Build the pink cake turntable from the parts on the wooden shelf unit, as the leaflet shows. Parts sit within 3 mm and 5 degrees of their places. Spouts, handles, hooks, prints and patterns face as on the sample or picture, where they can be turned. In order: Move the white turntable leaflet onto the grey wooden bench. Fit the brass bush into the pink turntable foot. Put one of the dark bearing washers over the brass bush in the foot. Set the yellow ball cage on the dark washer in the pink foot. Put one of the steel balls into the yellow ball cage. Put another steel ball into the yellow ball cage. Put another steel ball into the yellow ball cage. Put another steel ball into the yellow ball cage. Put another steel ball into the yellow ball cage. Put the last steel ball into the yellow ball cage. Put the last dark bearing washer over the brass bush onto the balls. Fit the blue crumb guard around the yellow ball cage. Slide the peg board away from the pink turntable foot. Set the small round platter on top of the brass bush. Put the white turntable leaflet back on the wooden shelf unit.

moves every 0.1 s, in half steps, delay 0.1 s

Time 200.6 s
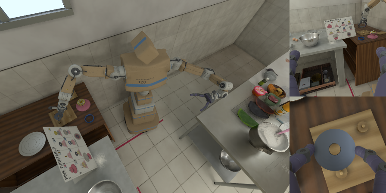C558 R336776374449585487476500597065t500454646i500536647e391682422 L622714379406507466466505594126t500575646i500426647e660710452

R572482579501538498500
R572492583501536498500
R573496581501534498500
R574498579503536499500
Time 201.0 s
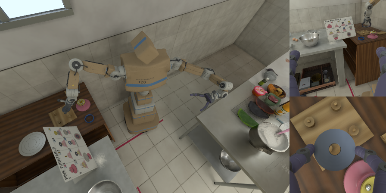C558 R351774390447585500501501600065t500454646i500536647e393674427 L622714379406507466466505594126t500575646i500426647e660710452

R574498579503536499500
R572500579501536498500
R560506568500530500500
R548512555502526501500
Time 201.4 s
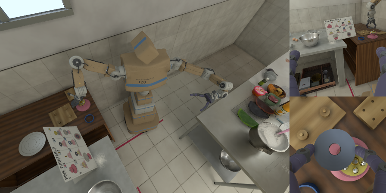C558 R365775405449585512524501597065t500454646i500536647e394672428 L622714379406507466466505594126t500575646i500426647e660710452

R531512537503518499500
R513506517501510498500
hold
hold
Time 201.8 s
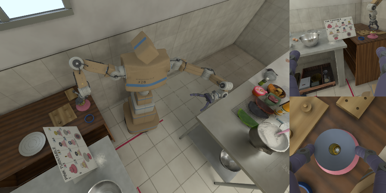C558 R369777410450585517533501595065t500454646i500536647e394673427 L622714379406507466466505594126t500575646i500426647e660710452

hold
hold
hold
R499500502
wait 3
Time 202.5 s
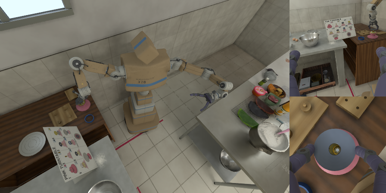C558 R369777410450585517533500595065t500454646i500536647e394673427 L622714379406507466466505594126t500575646i500426647e660710452

R502504505
R505514510
R503520510
R501522504
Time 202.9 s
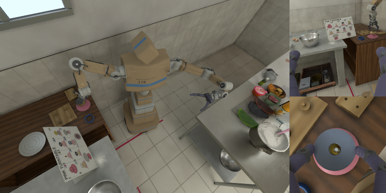C558 R369779411450585517533500595065t500454646i500536647e393675426 L622714379406507466466505594126t500575646i500426647e660710452

R501520503
R501516503
R501508503
R499500502
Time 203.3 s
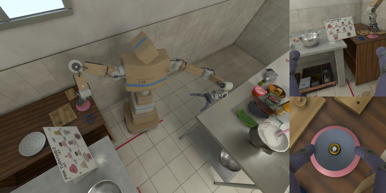C558 R370784411450585517533500595065t500454646i500536647e392678424 L622714379406507466466505594126t500575646i500426647e660710452

hold
hold
Rt500505500i500492499
Rt500502500i500497500
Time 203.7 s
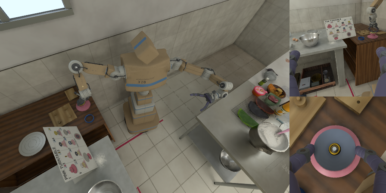C558 R369784411450585517533500595065t500454646i500536647e392678424 L622714379406507466466505594126t500575646i500426647e660710452

Rt500499500i500501500
Rt500497500i500503500
Rt500495500i500505500
Rt500483499i500522499
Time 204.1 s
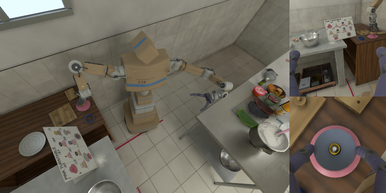C558 R369784411450585517533500595070t500451646i500538647e392678424 L622714379406507466466505594126t500575646i500426647e660710452

Rt500488500i500520500
Rt500496500i500514499
Rt500503500
hold
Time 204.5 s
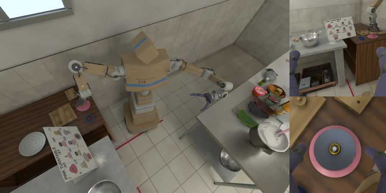C558 R369784411450585517533500595100t500441646i500557647e392678424 L622714379406507466466505594126t500575646i500426647e660710452

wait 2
R499494502
R499470502
R503448497501496498500
R516446480501484496500
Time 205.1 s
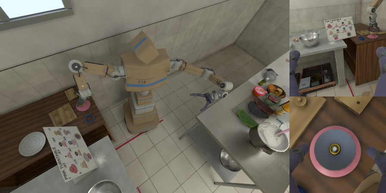C558 R369780411450585517532500595099t500442646i500558646e394674426 L622714379406507466466505594126t500575646i500426647e660710452

R527460461500472494500
R536478447501466492500
R539490440501464492500
R542498436501464492500
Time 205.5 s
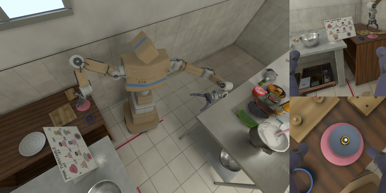C558 R375773402452587507513499599099t500442646i500558646e395671426 L622714379406507466466505594126t500575646i500426647e660710452

R543500435501464492500
R539508438501464492500
R535516444501464492500
R533528450499462491500
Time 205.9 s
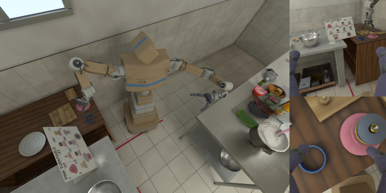C558 R384775388456590497486497599099t500442646i500558646e394675422 L622714379406507466466505594126t500575646i500426647e660710452

R529538455499462491500
R525550460499464491500
R520556467501466492500
R515550476500472494500
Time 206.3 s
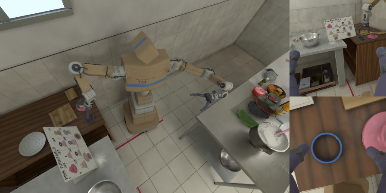C558 R390784378464592486461498592099t500442646i500558646e391684419 L622714379406507466466505594126t500575646i500426647e660710452

R512536485499480496500
R507520492499488497500
hold
hold
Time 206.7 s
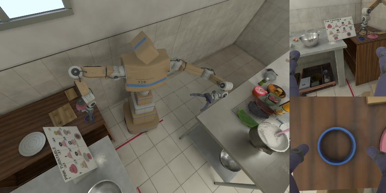C558 R392791374469593483449499586099t500442646i500558646e390688418 L622714379406507466466505594126t500575646i500426647e660710452

R501496503
R501500503t500502500i500498500
R499512502498500499500t500506500i500493501
R499524502t500501500i500498500
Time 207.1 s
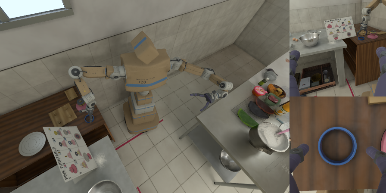C558 R393792374469593482449500586095t500444646i500556647e390689418 L622714379406507466466505594126t500575646i500426647e660710452

R499532502
R499534502t500498500
R499530502
R499522504
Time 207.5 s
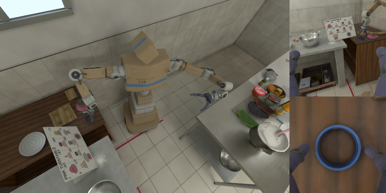C558 R392799374469593482449500586095t500444646i500555646e389695416 L622714379406507466466505594126t500575646i500426647e660710452

hold
R499500502
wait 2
Rt500506500i500495500
hold
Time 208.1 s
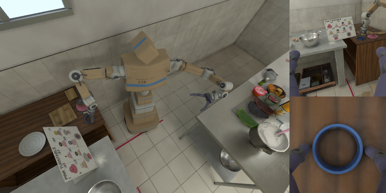C558 R392801374469593482449500586095t500444646i500555646e388696416 L622714379406507466466505594126t500575646i500426647e660710452

Ri500495500
Ri500495500
Rt500501500i500495500
Rt500501500i500495500
